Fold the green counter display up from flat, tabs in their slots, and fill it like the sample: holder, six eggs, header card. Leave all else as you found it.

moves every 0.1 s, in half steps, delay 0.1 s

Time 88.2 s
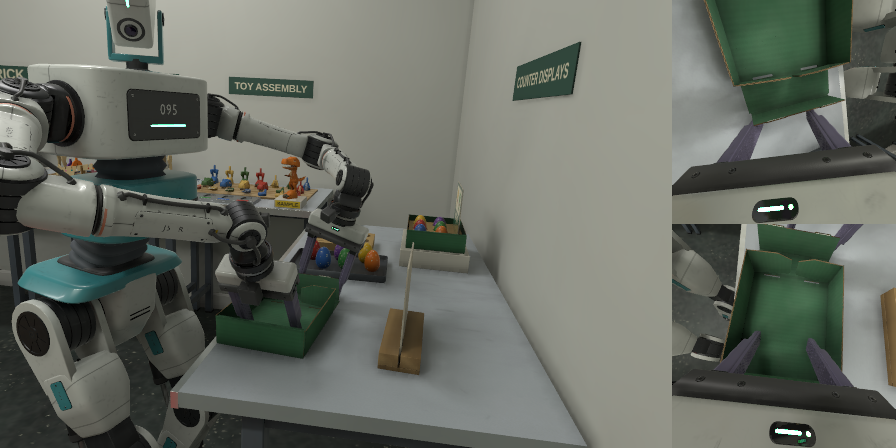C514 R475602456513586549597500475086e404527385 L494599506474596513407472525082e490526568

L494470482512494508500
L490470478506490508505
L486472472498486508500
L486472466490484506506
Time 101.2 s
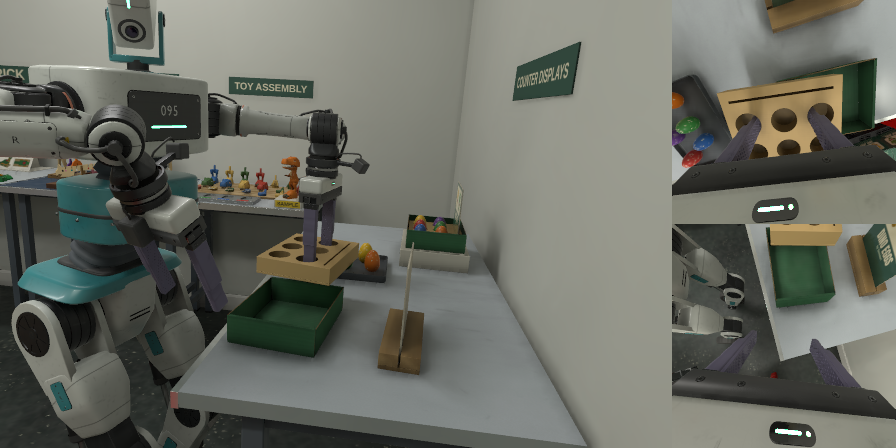C514 R449571419521591536587500450100e362509374 L493576486500600501470501405085e493512561

L494530452
L498526478
L500514494
L500504500
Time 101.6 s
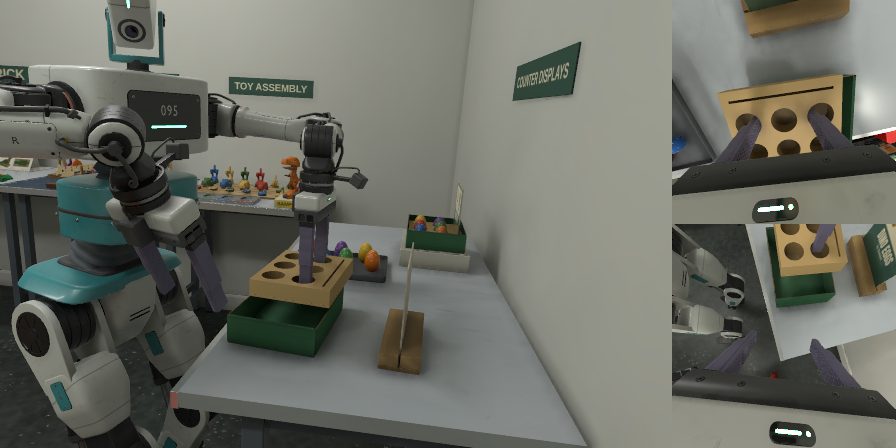C514 R449571419521591537587500450100e362509374 L492582474500600500475500403085e491515549

hold
hold
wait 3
L488502482
L476504464
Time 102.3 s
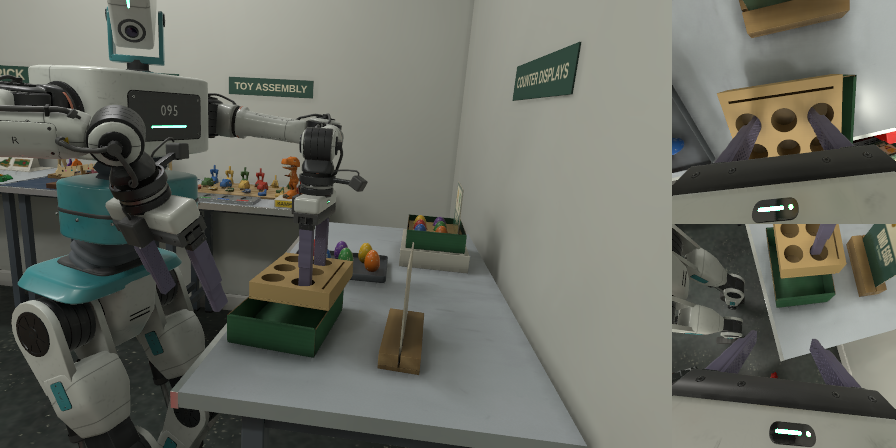C514 R449571419521591537587500450100e362509374 L492582474500600500475500403085e492515550

L472504456
L474504460
L484508476
L496512494
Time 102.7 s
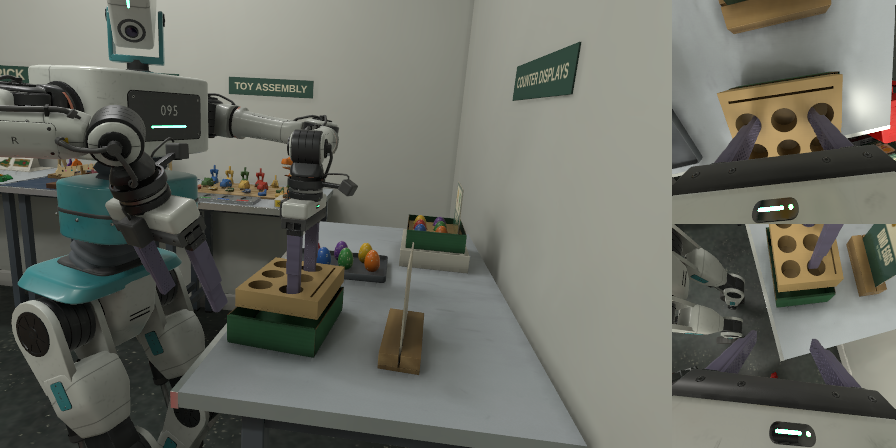C514 R449571419521591537587500450100e362509374 L486583466500600500475500403085e489516541

L500518500
L500526500
L500538500
L500548500
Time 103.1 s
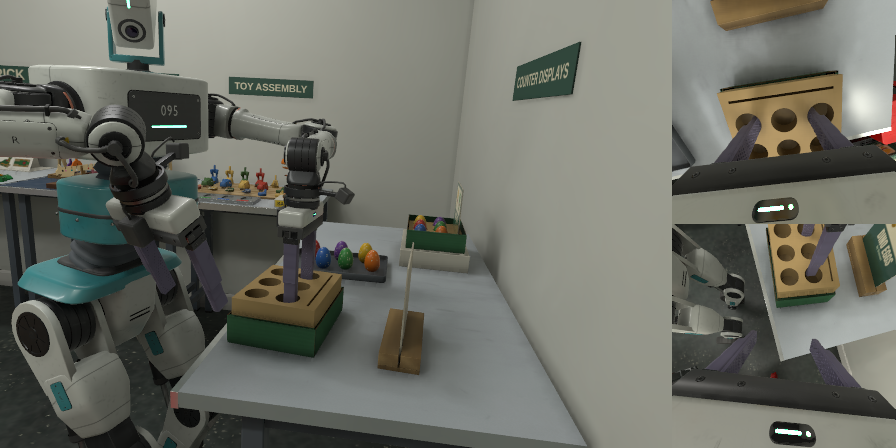C514 R449571419521591537587500450100e362509374 L486589465500600500475500403085e489519540

L500548500
L500540500500500500518e496514498
L500526500
L500510500
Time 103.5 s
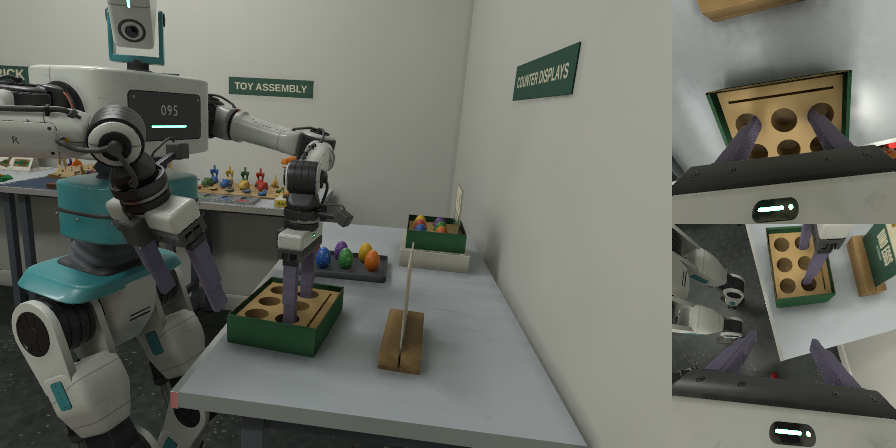C514 R449571419521591537587500450100e362509374 L486598465500600500475500403085e488523540

hold
L500502502
hold
L500500500
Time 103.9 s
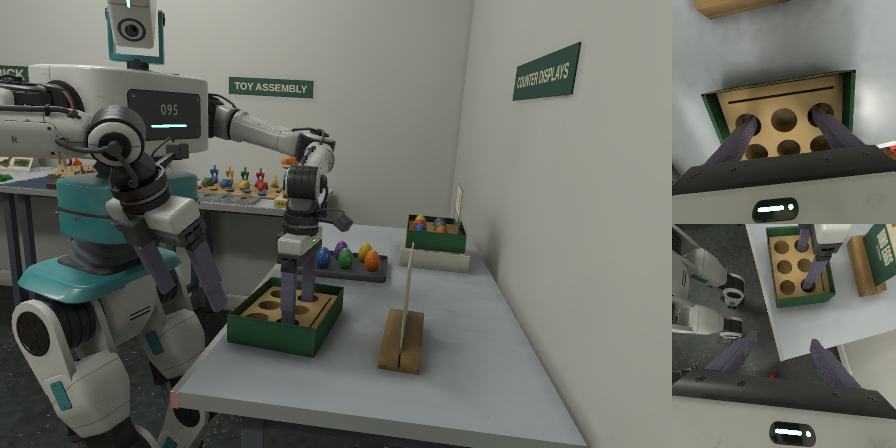C514 R449571419521591537587500450100e362509374 L486599465500600500475500403103e488523540

hold
hold
L500500500
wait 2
L500462500
L500426502500500500460
L504414514500500498460
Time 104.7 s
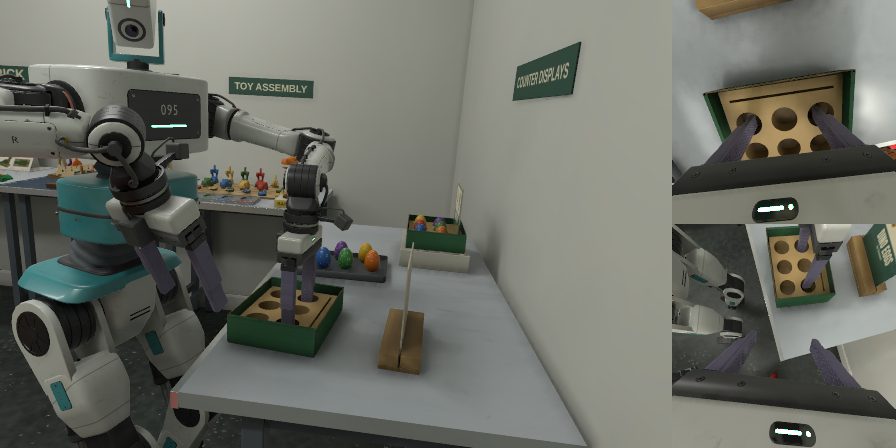C514 R449571419521591537587500450100e362509374 L486596465500600500475500403103e488522540

L508424532500502500460
L514444558500506500500e518466560
L518466584502508502471
L520484596502508502500
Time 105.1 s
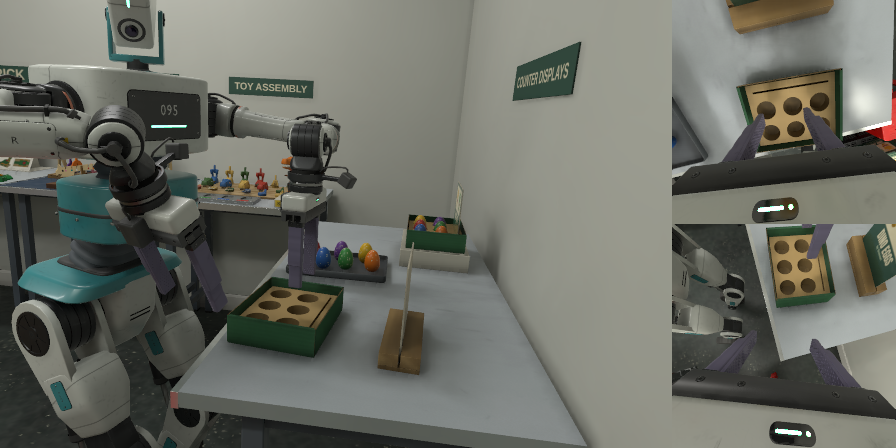C514 R449571419521591537587500450100e362509374 L487580472501600499473499404063e491514548

L522496600500508500500
L522502604500508500500
L522502602502506502500
L522502602502506502500e482492596
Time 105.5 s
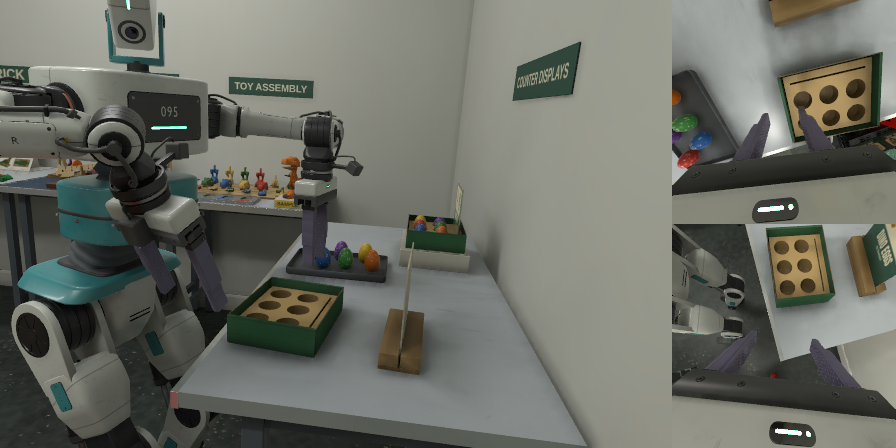C514 R449571419522591537587500450100e362509374 L493578497501600499466499406054e491513576

Re500496500 L522500602502508500500
L522500602502508500500
L522502602502508500500
L524500600502508500500
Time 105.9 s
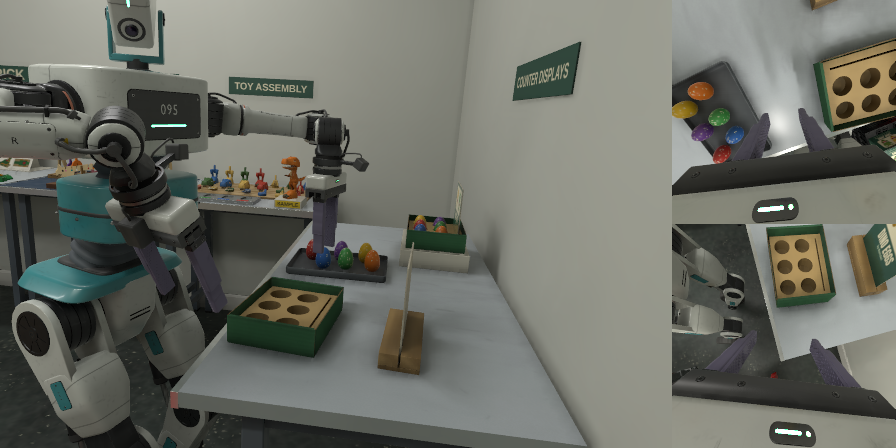C514 R449571419521591537587500450100e362509374 L497578520500600499461499408054e484512598

L522500602502508500500e452486582
L522500602502508502500
L522500602500508502500
L524500602500506500500
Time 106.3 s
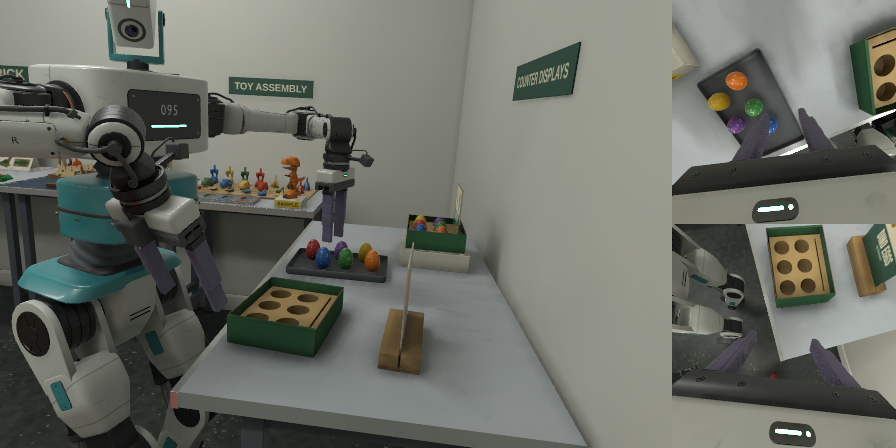C514 R449571419521591537587500450100e362509374 L502578540500600500456500410054e476511611

L522502600502506498500
L520512592502506500500
L518524580
L512526554
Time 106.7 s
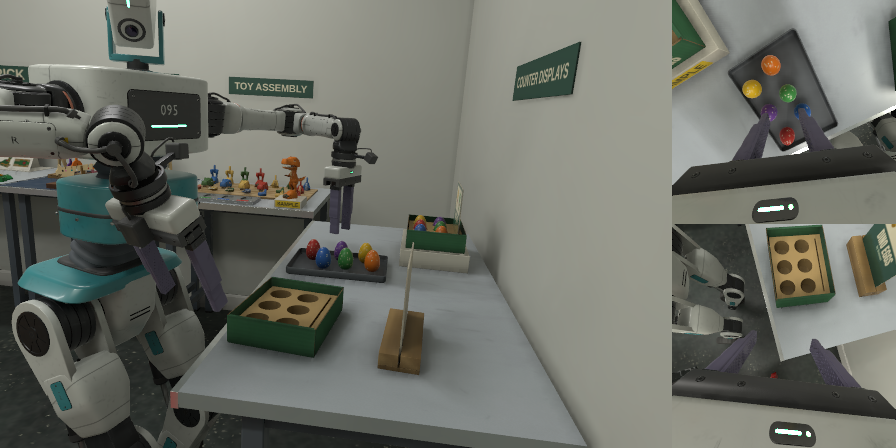C514 R449571419521591537587500450100e362509374 L506579562500600499451499413054e463510624

L506524526
L504514508
hold
hold
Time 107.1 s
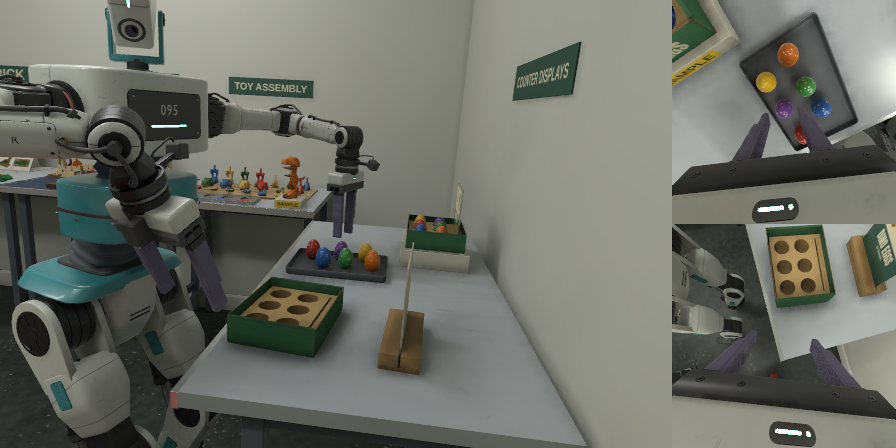C514 R449571419521591537587500450100e362509374 L508584570500600500451500413054e459510626

hold
hold
L498522500
L498542500
L500546500
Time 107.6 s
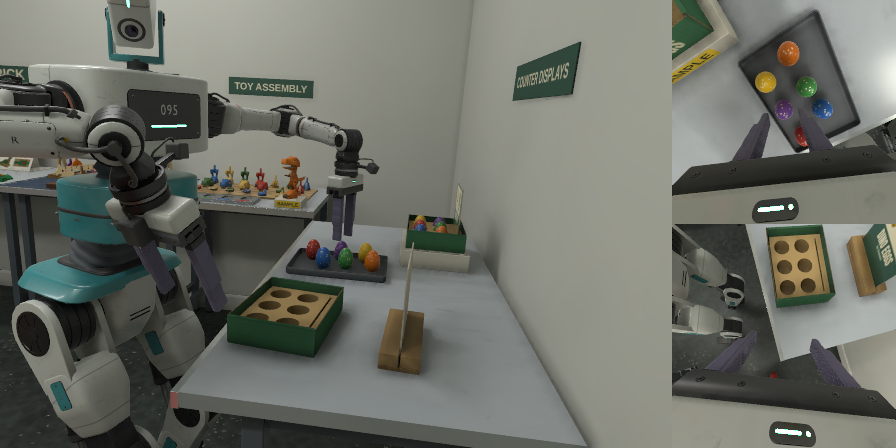C514 R449571419521591537587500450100e362509374 L508589570500600500451500413054e459511626

L500540502500500500481
L500526500
L502512500
L500504500
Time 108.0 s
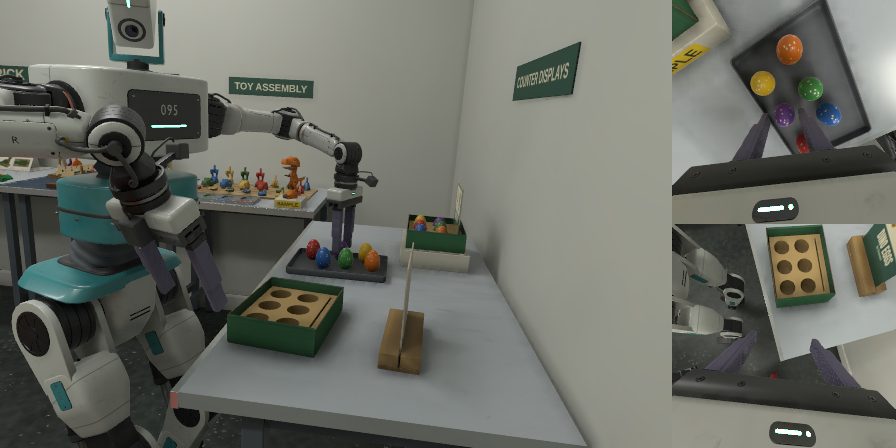C514 R449571419521591537587500450100e362509374 L508595570500600500451500413048e460512626

hold
hold
L500500500
L500500500500500500496
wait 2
L500462498
L498426492
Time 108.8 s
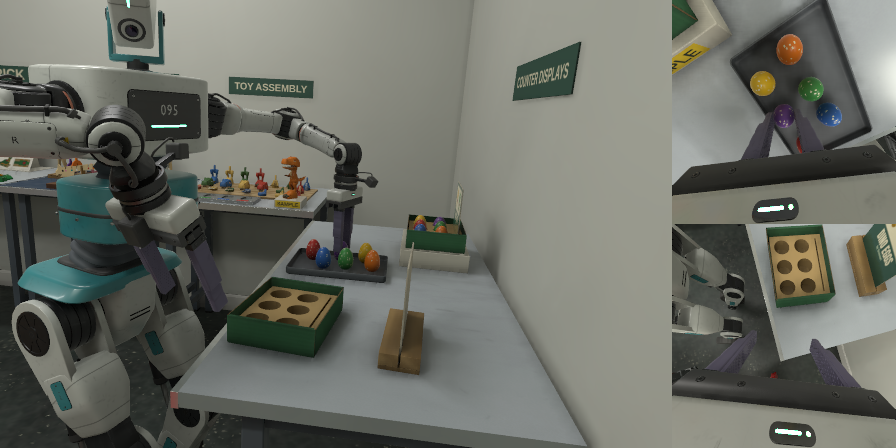C514 R449571419521591537587500450100e362509374 L508594570499600500451500413038e459511626

L492418468
L488432440
L484458416e550494462
L480482402
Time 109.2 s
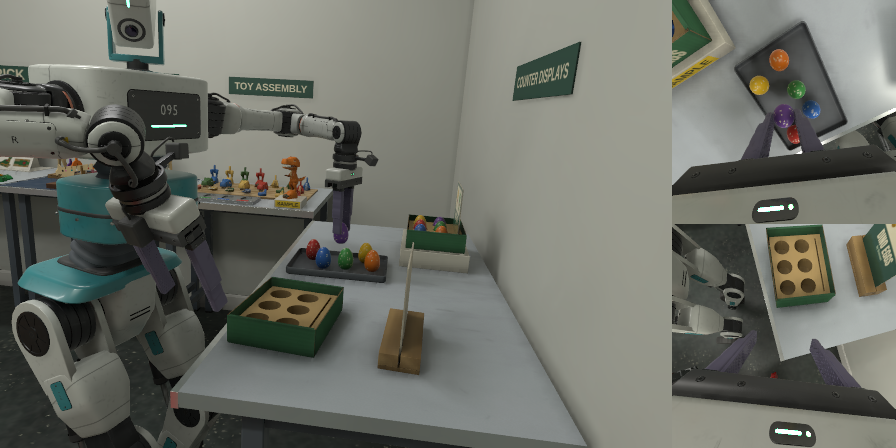C514 R449571419521591537587500450100e362509374 L506579563500600500451500413038e462510624

L478494398
L478500396
L478502396
L478500396e552500424
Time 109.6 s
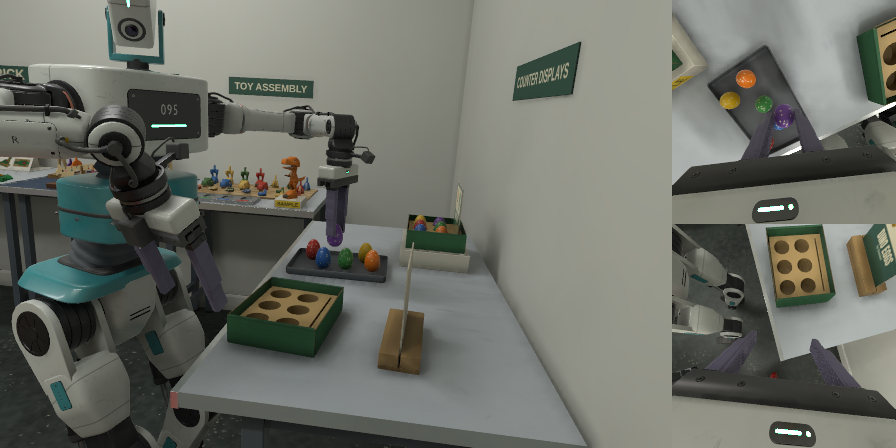C514 R449571419521591536587500450100e362509374 L501576538500600501451500413038e479511606

L478500396
L480500396
L478500396
L478500396
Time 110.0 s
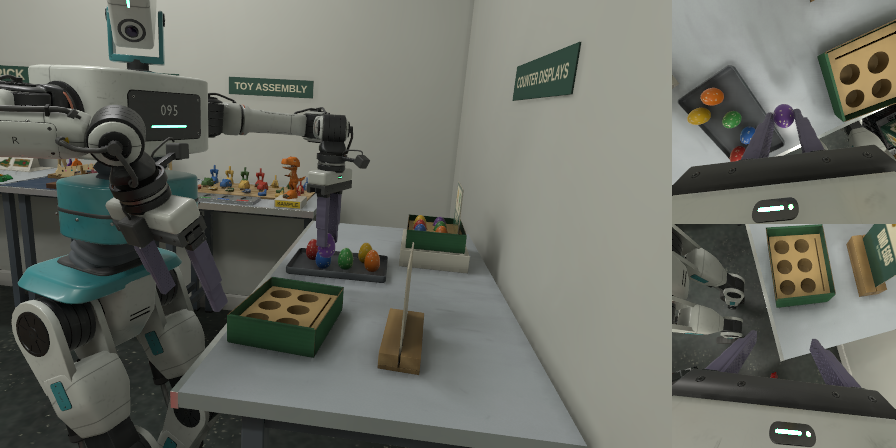C514 R449571419521591536587500450100e362509374 L497576514499600501451500413038e489512586

L478500396
L478500396e514498402
L480506402e508496404
Re500502500 L482512412
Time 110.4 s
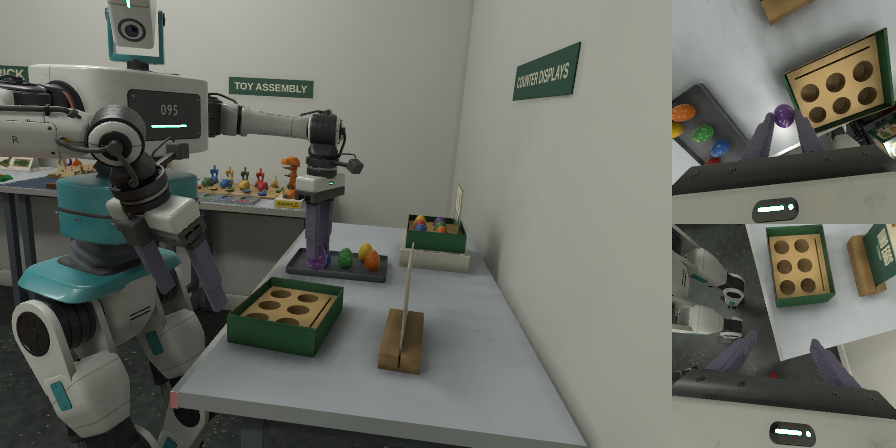C514 R449571419521591536587500450100e362509374 L492576491499600500451500413038e493512563

L488516440
R500498500 L494516470
L498516494
hold
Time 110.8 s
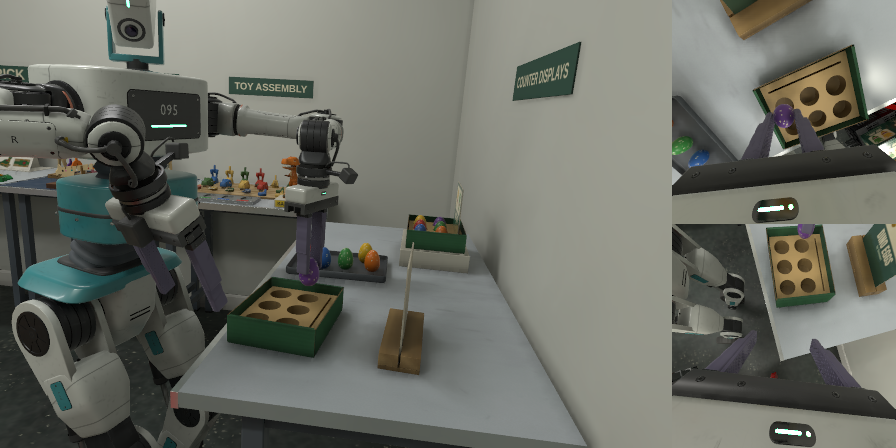C514 R449571419521591537587500450100e362509374 L489580480500600500451500413038e492513555

L500500500
hold
hold
hold
L500522500
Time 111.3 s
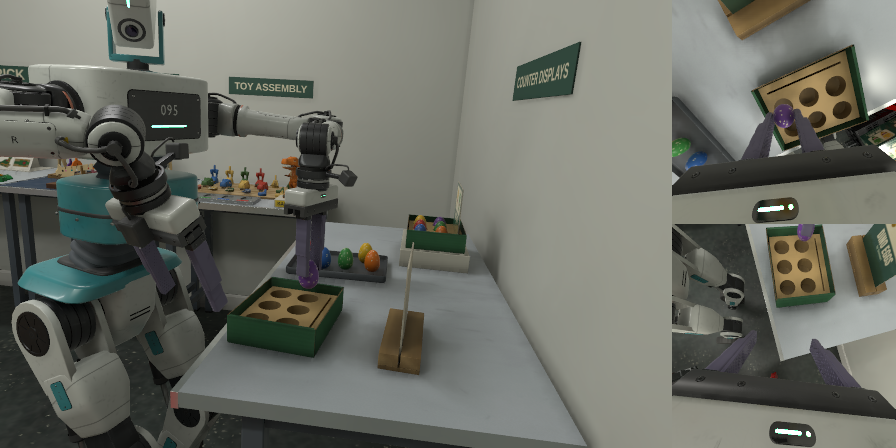C514 R449571419521591537587500450100e362509374 L489580480500600500451500413038e492513555

L500546500
L500556500
L500550498
L500536500
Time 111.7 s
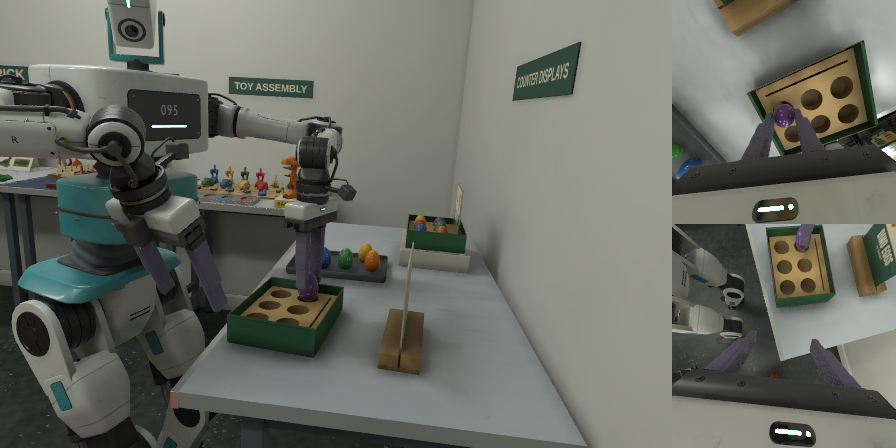C514 R449571419521591537587500450100e362509374 L490589480500600500451500413038e492517555

L500520500500500498510
L500508500
L500502500
hold
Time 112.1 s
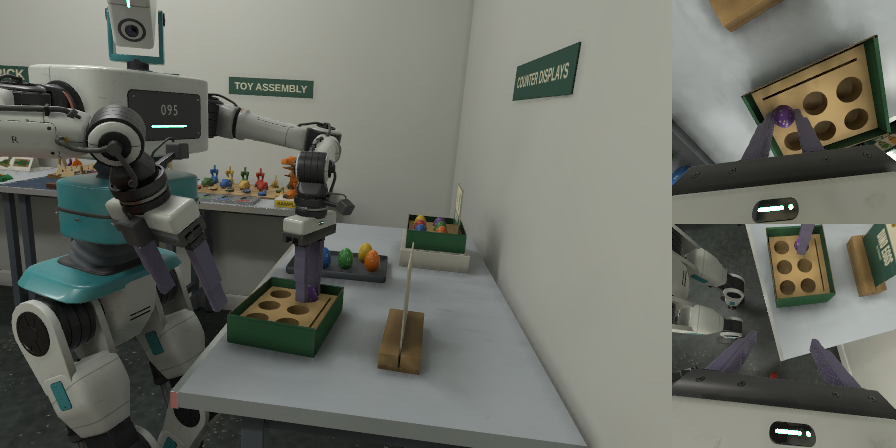C514 R449571419521591537587500450100e362509374 L489594479500600500451500413038e491520554

hold
hold
hold
hold
L500464502
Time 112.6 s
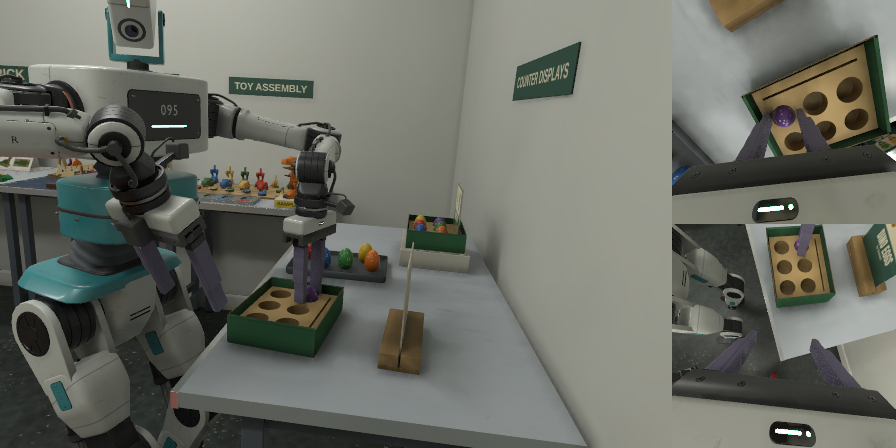C514 R449571419521591537587500450100e362509374 L489594480500600500451500413048e491520554

L502428508500500500506
L510426532500496500500
L518444560500492502500
L524468582500490502500
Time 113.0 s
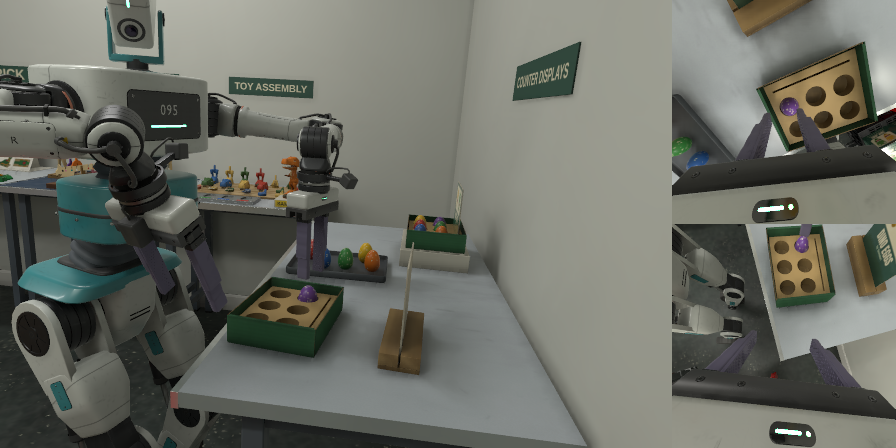C514 R449571419521591537587500450100e362509374 L492580487500600500454500411054e493514562

L526486594500490500500
L528498598500490500500
L530500598502490502500e482492590
L530500598502488502500e476490586
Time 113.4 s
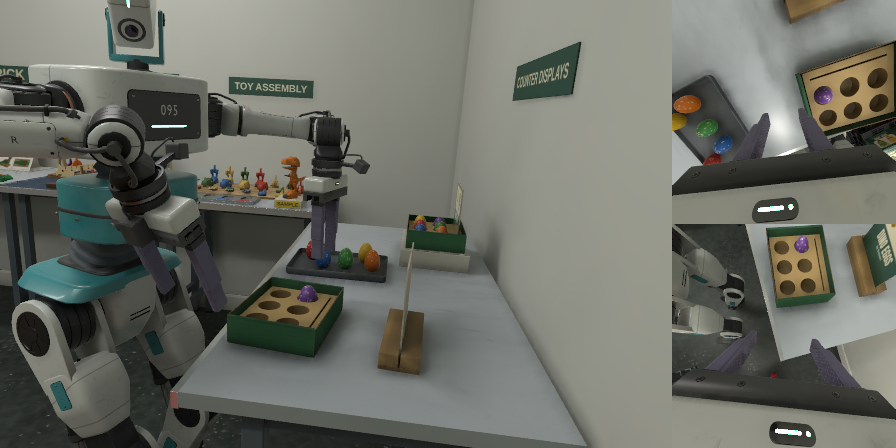C514 R449571419521591537587500450100e362509374 L497578506500600499460499408054e491513578

L528500596502488500500e470494586
L528502598502490500500e464498584
L530500598502490500500e460498578
L530500598500490500500e456492574
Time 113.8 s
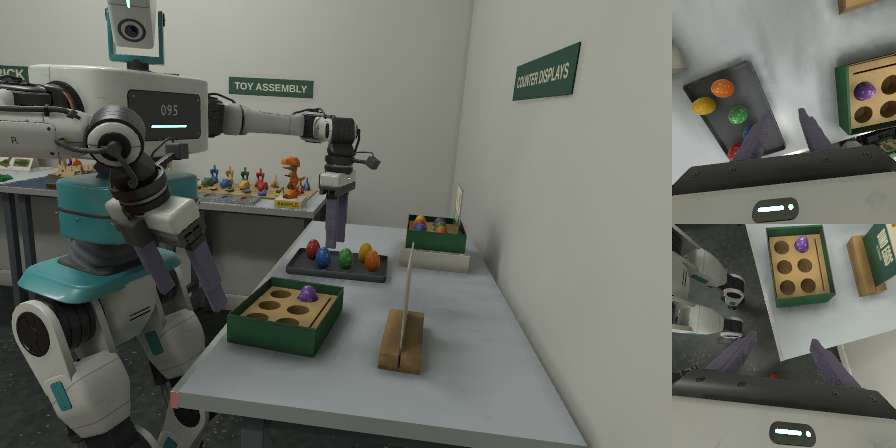C514 R449571419521591537587500450100e362509374 L504578530500600500469500405054e482512602

L528504596500490500500
L526512588502492500500
L524522578
L516528550502498500500
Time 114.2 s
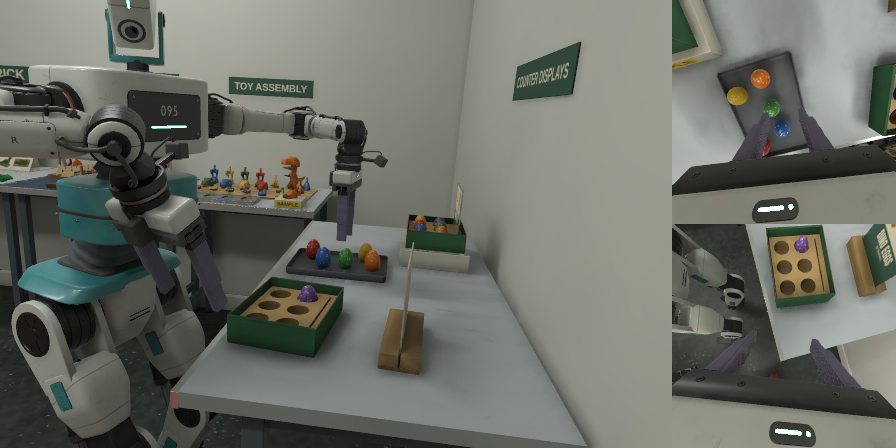C514 R449571419521591537587500450100e362509374 L510581550500600500474500403054e472511615

L506524522
L502514508
hold
hold
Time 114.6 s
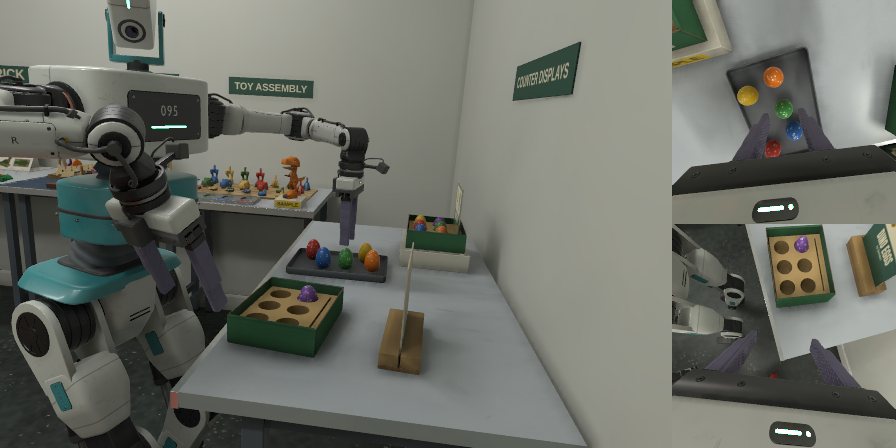C514 R449571419521591537587500450100e362509374 L511584553500600500475500403054e470512617

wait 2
L500520500
L498542502
L498548502
L500540500500500500481
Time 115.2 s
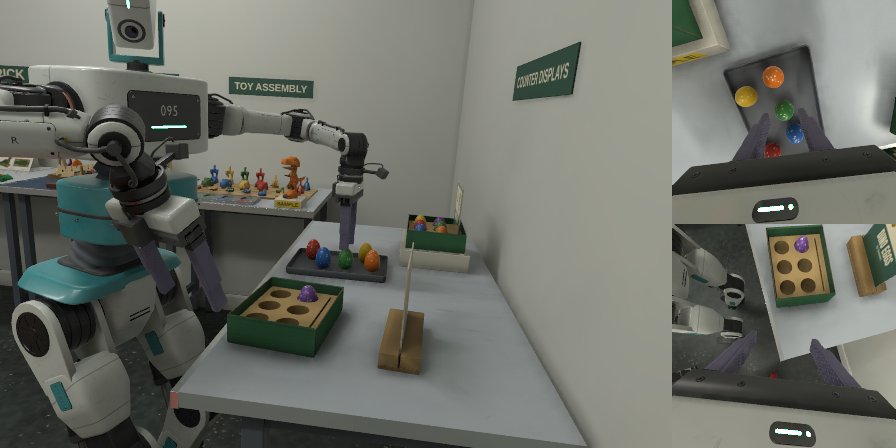C514 R449571419521591537587500450100e362509374 L511589554500600500475500403054e471513616

L500526500
L500512500
hold
hold
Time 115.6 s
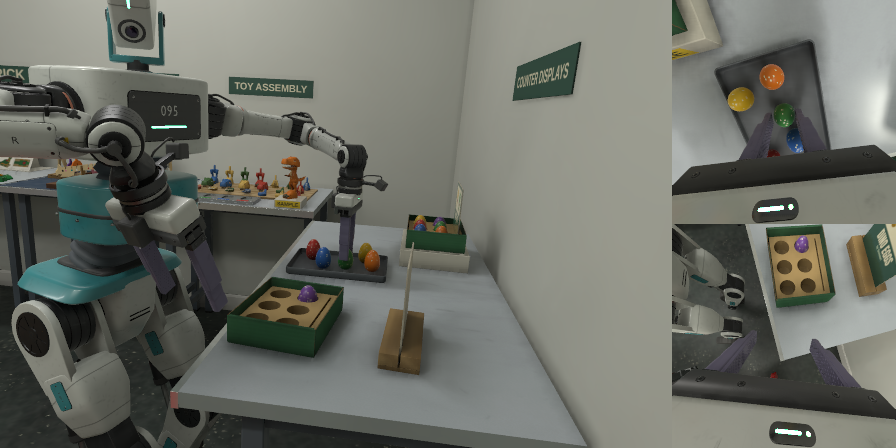C514 R449571419521591537587500450100e362509374 L511595554500600500475500403038e471515616

hold
L500502500498500500496
hold
L500502500500500500500
hold
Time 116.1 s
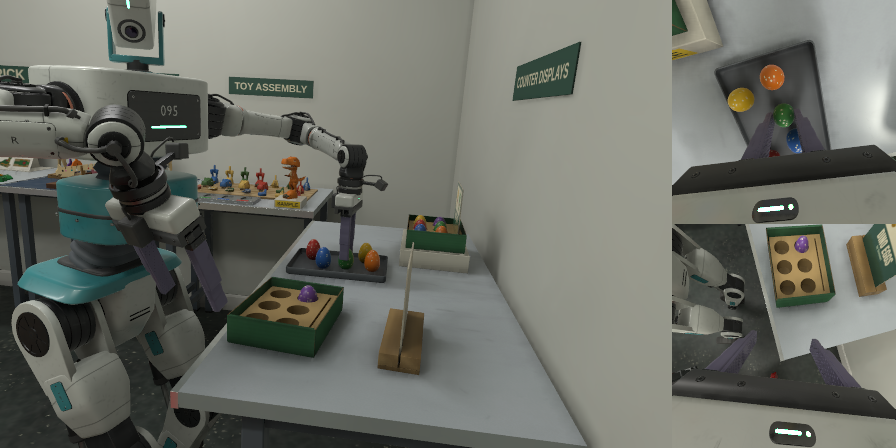C514 R449571419521591537587500450100e362509374 L511595554500600500475500403038e471515616

L500496498
L500464498
L498428492
L490420468
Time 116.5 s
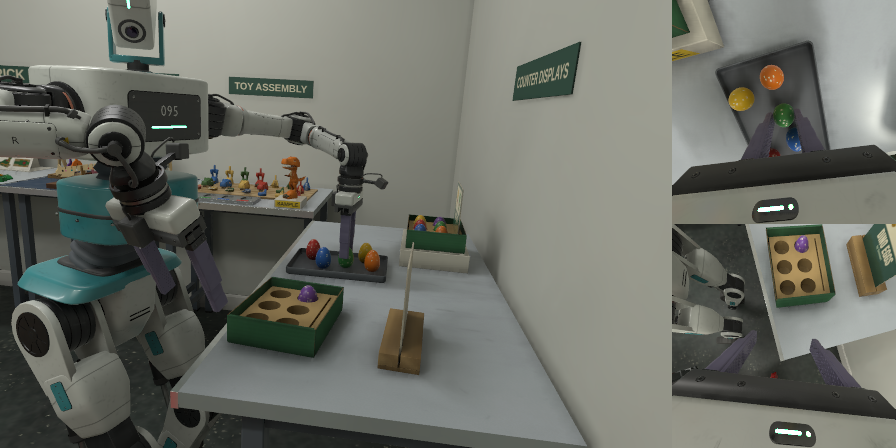C514 R449571419521591537587500450100e362509374 L511589553500600500475500403038e471513616

L482430440e530482468
L476458418e542484452
L472484406
L472496400
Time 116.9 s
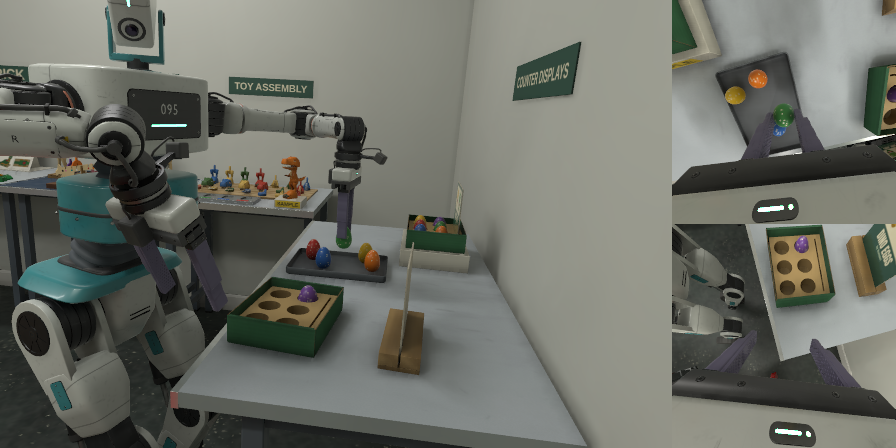C514 R449571419521591537587500450100e362509374 L506577539500600500475500403038e479510606

L472498398
L470500396
L470500396
L470500398
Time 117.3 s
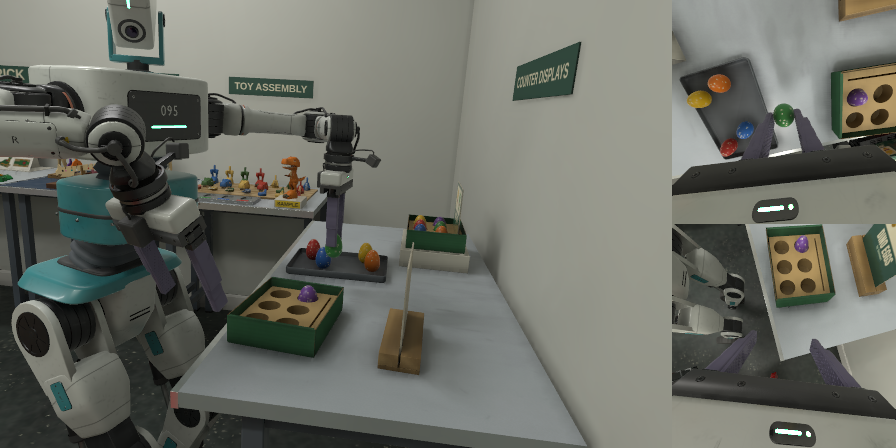C514 R449571419521591536587500450100e362509374 L501576519500600501475500403038e487511592

L470500398e522500410
L472500398e516498402
L472500398e508500402
Re500504500 L470500398e502498404
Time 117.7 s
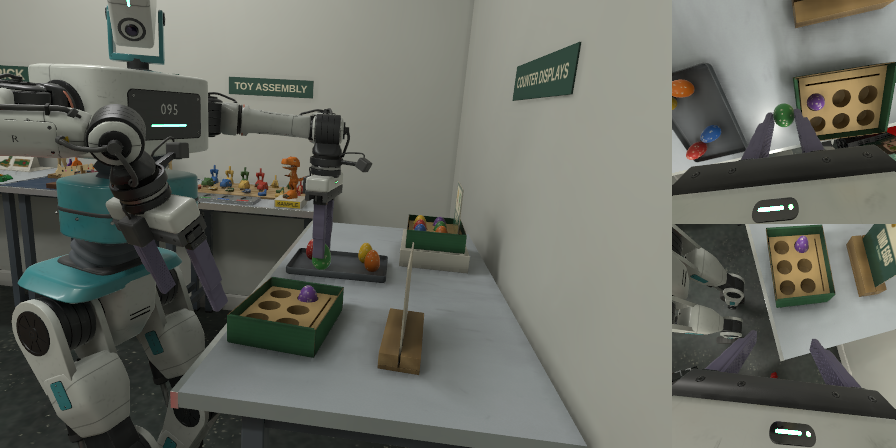C514 R449571419521591536587500450100e362508374 L494577493500600501475501403038e493512564

L470502398
L472506404
L476508412
L482518442
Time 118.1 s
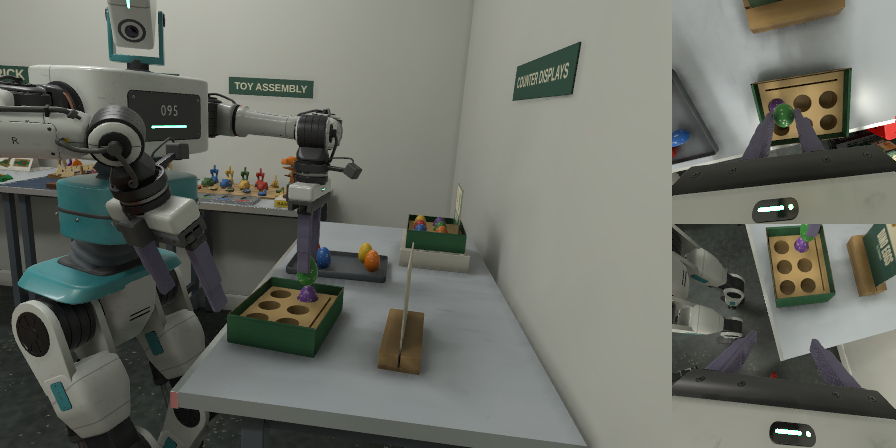C514 R449571419521591537587500450100e362509374 L488577473500600501475501403038e491512548

L492520472
L500512492
L500504500
hold
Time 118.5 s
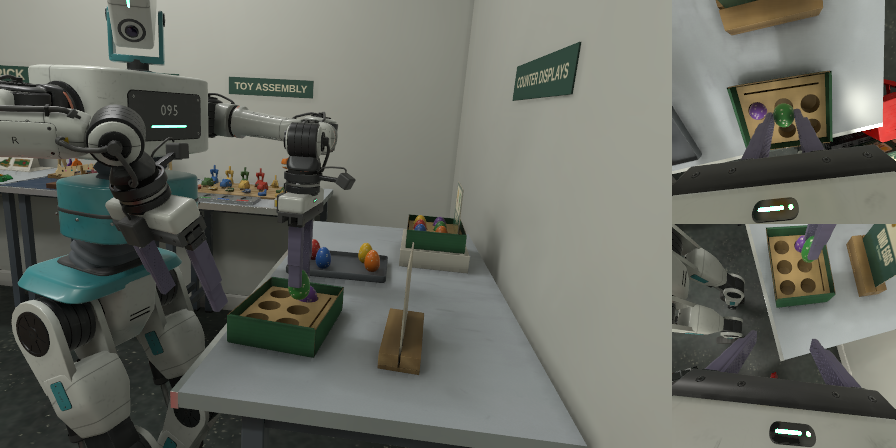C514 R449571419521591537587500450100e362509374 L486580465500600500475500403038e489514540

L500500500
hold
hold
L500522502
L500546502
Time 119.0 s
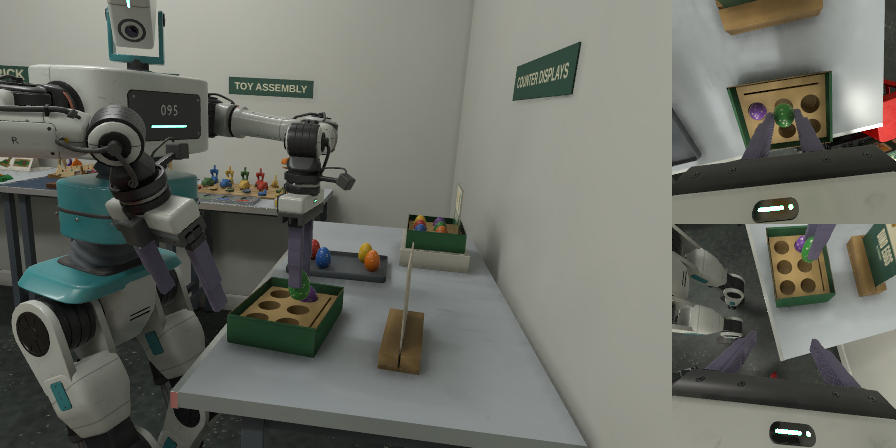C514 R449571419521591537587500450100e362509374 L486580465500600500475500403038e489514540

L502556500
L502552500
L500536500
L500518500500500500510e500500502
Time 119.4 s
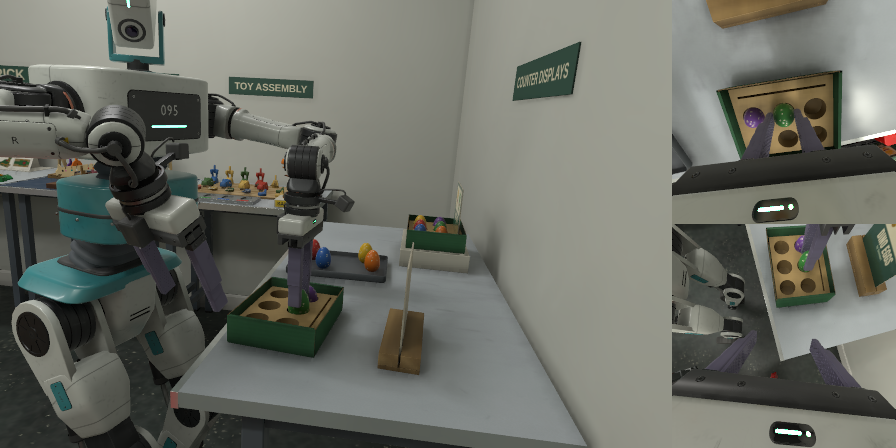C514 R449571419521591537587500450100e362509374 L486591465500600500475500403038e489520540

L500508500e500496500
hold
hold
hold
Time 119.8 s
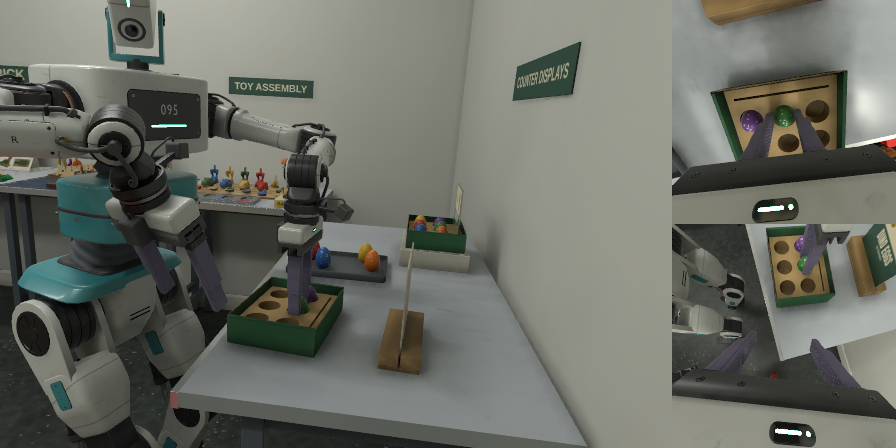C514 R449571419521591537587500450100e362509374 L486594465500600500475500403048e488520540

hold
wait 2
L500464500
L504430506500500500506
L516426530500504498500
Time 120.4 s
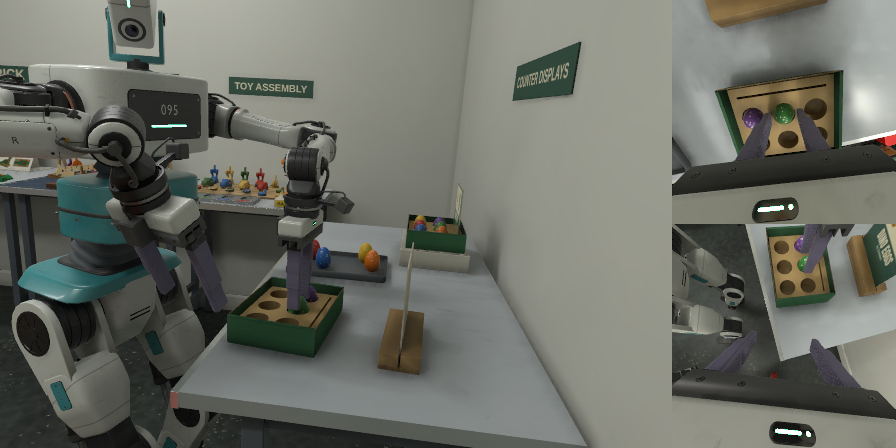C514 R449571419521591537587500450100e362509374 L486586465500600500475500403048e489517540

L528442556500506500500
L538466574500506502500
L542488584500508500500e512490582
L542498588500508500500e508490584
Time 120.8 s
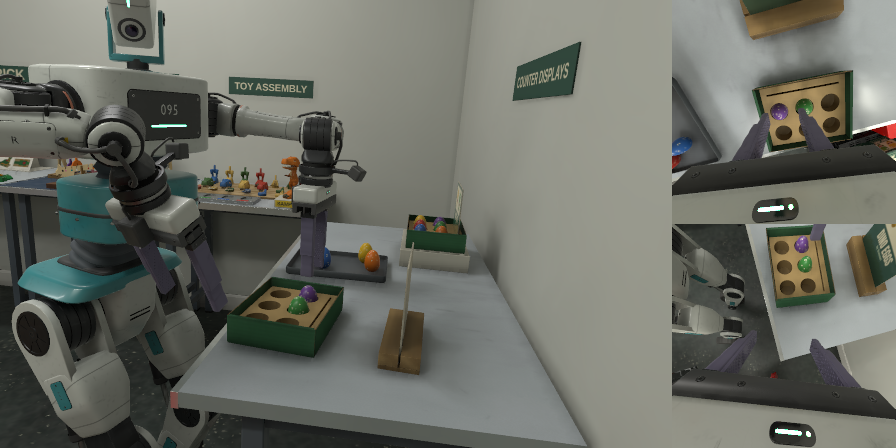C514 R449571419521591537587500450100e362509374 L493578478500600499471499404054e492513551

L544500590502508500500
L546500590502508500500
L544498588500508500500
L544502590502508502500
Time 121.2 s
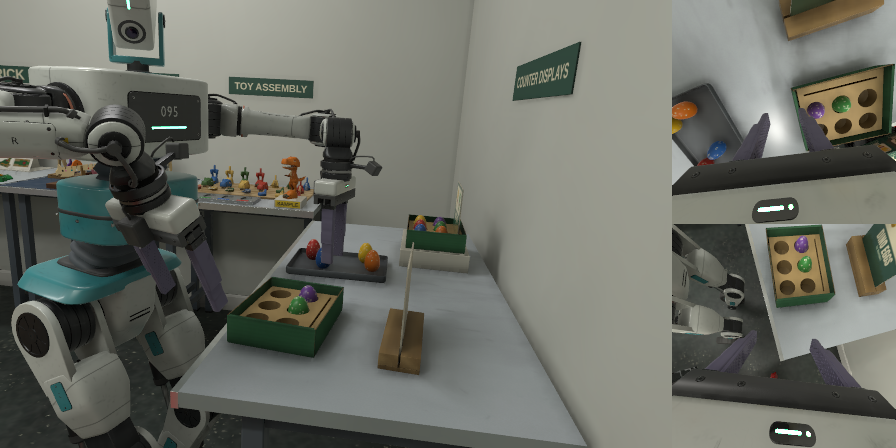C514 R449571419522591537587500450100e362510374 L503578501500600499464499407054e492512576

L546502590502508500500
L546500588502508500500e480492570
L544500588500508500500e478492564
L544500590500508500500e476496560
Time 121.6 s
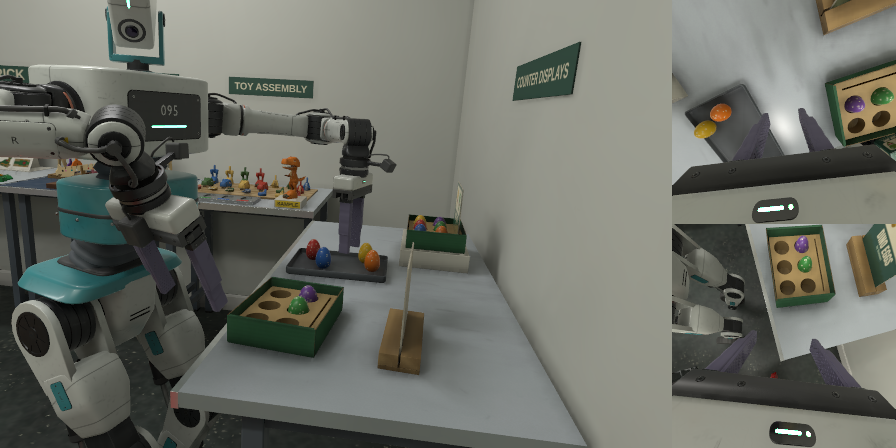C514 R449571419521591537587500450100e362509374 L512578518500600499459499409054e488512588

L544502590502508500500e474498556
L546500590502508500500e474496550
L544504588502508500500e474498546
L540514580e478502536
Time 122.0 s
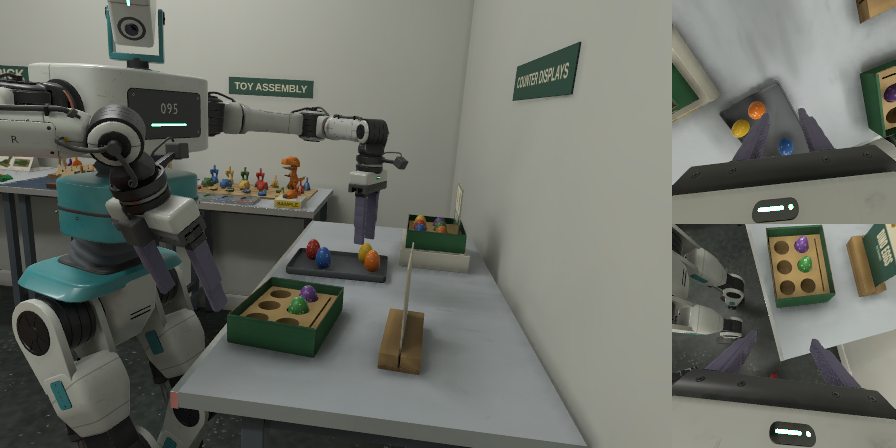C514 R449571419521591537587500450100e362509374 L523578541499600500452500412054e481511603

L536522570500502498500e482502528
L524526544
L510522520
L502514506502500500500
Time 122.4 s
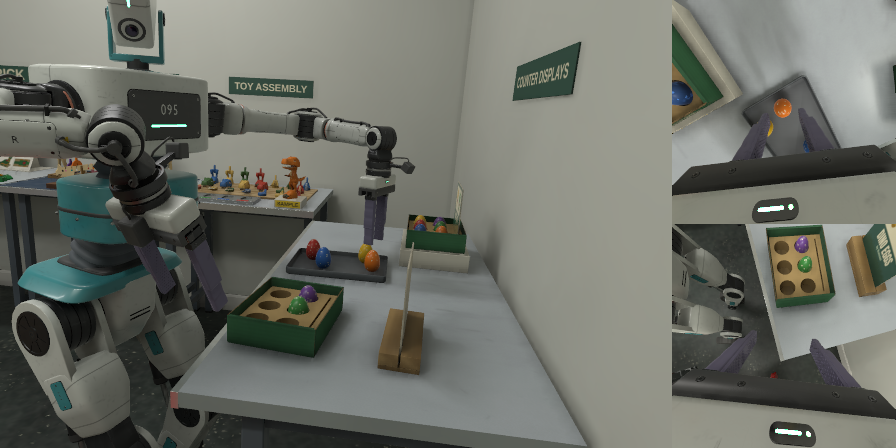C514 R449571419521591537587500450100e362509374 L529583552500600499451500413054e478512608

hold
hold
hold
hold
L500520500
